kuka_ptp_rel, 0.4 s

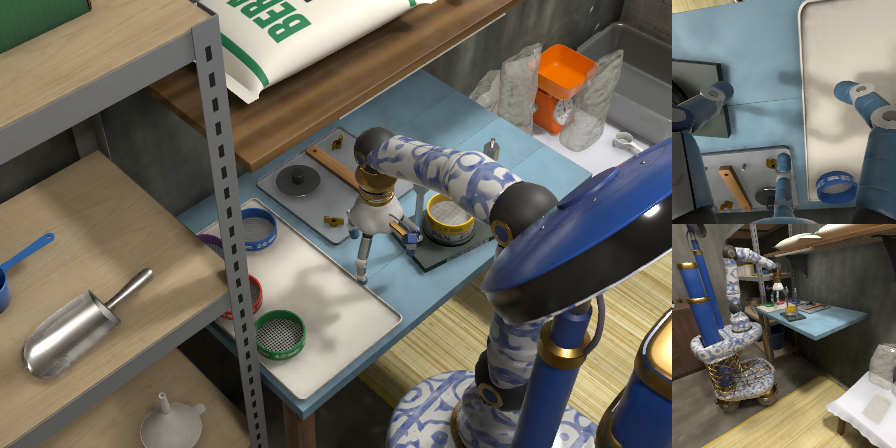R joints 1 0 -8 115 -1 66 -59, 394 -59 841, -3 -1 -100, 65 76 -2, 108, tips 0 -62 147, 54 31 147, -54 31 147. Torso joints 299. Base. Camera -276 771 2091, 46 -49 -74, -74 -68 0

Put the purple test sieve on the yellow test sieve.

PTP_REL {A1 -5.06, A2 14.94, A3 4.40, A4 -17.54, A5 0.67, A6 2.80, A7 8.06}
GRIP(108.6)
